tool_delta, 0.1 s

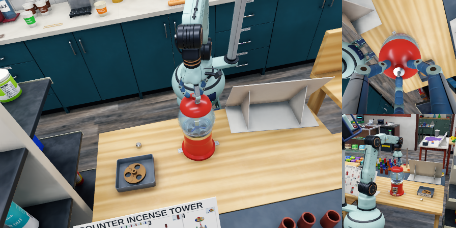R 20 610 701, 2 100 3, -78 3 -63, 41, tips 0 -29 147, 25 14 146, -24 14 147. Base. Camera 939, -8 70 71, 99 12 0

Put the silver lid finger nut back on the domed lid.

R500500485500500500499t500500500i499500500m500500500 B500500500
